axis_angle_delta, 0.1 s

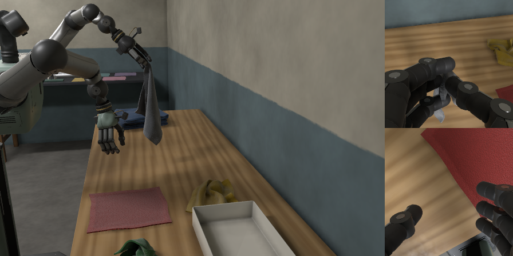R 455 -221 199, 24 -4 -97, -50 -86 -9, 60, tips 0 -39 145, 23 38 146, 0 38 146, -23 38 147. L 597 54 489, 69 -15 -71, -23 -97 -1, 2, tips 0 5 142, 23 -3 144, 0 -14 147, -23 -4 144. Base. Camera 488 -1580 674, 19 94 -29, 98 -19 0

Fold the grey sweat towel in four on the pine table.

right position: -0.1 0.1 0.0; rotation: -0.90 -0.38 -0.21 0.1; gripper: 6.0; thumb: 0.0 -0.1 0.0; index: 0.0 0.0 0.0; middle: 0.0 0.0 0.0; ring: 0.0 0.0 0.0
left position: 0.0 0.1 0.1; rotation: -0.62 -0.54 -0.57 0.1; gripper: 0.0; thumb: 0.0 -0.7 -0.4; index: 0.0 0.0 0.0; middle: 0.0 1.1 -0.4; ring: 0.0 0.1 0.0
base: 0.0 0.0 0.0
